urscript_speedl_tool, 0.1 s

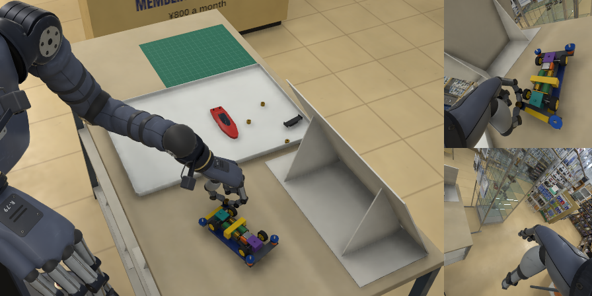R -190 542 341, 0 100 0, 91 0 -43, 96, tips 15 -12 123, 21 106 124, 4 106 125, -13 107 122, -28 104 102. L 14 977 810, 0 100 0, -100 0 -3, 0, tips 11 -35 107, 26 -55 108, 7 -45 69, -10 -42 63, -22 -41 57. Base. Camera 1010, 0 70 71, 100 0 0

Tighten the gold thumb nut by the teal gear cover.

speedl(in_tool([0.000, 0.000, 0.000, 0.00, 0.00, 0.00]), a=5) # right
rq_move(0) # right
set_thumb([0.000, 0.000, 0.000]) # right
set_index([0.000, 0.000, 0.000]) # right
set_middle([0.000, 0.000, 0.000]) # right
set_ring([0.000, 0.000, 0.000]) # right
set_little([0.000, 0.000, 0.000]) # right
speedl(in_tool([0.000, 0.000, 0.000, 0.00, 0.00, 0.00]), a=5) # left
rq_move(246) # left
set_thumb([0.018, 0.012, 0.001]) # left
set_index([-0.021, -0.021, 0.000]) # left
set_middle([0.000, 0.000, 0.000]) # left
set_ring([0.000, 0.000, 0.000]) # left
set_little([0.000, 0.000, 0.000]) # left
set_base([0.000, 0.000, 0.00])
